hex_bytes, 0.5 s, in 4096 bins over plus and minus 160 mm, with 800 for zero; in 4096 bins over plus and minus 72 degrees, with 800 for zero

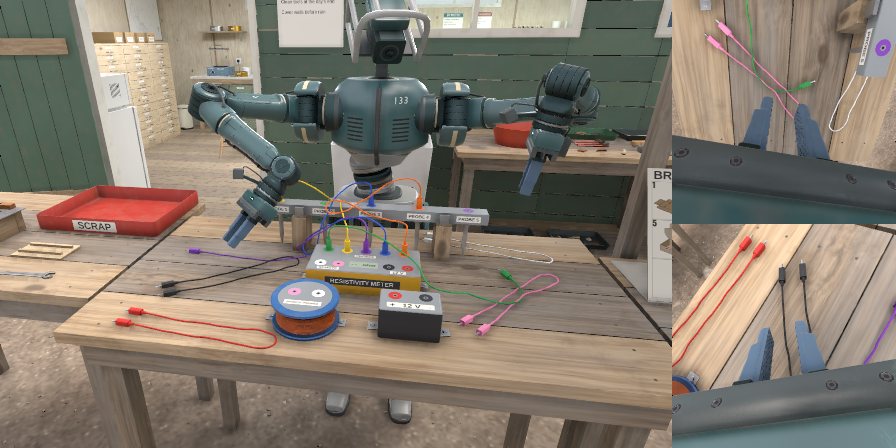R -247 434 908, -62 70 -37, -51 0 86, 26. L 393 282 842, -16 98 6, 31 -1 95, 26. Base. Camera 539, 0 40 92, 100 0 0

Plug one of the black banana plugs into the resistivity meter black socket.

933993CD57888C9860C3A800800800800800800C3E800800800
